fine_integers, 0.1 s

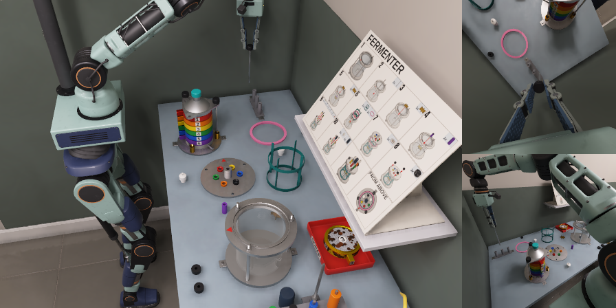R 605 244 313, 2 0 -100, -94 35 -2, 25. Base. Camera 235 -1204 1065, 15 73 -67, 98 -20 0
60476,24362,31328,-17869,25674,-210,2533,0,0,0

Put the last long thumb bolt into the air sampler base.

57048,20061,33928,-22364,22100,-66,0,4,0,0
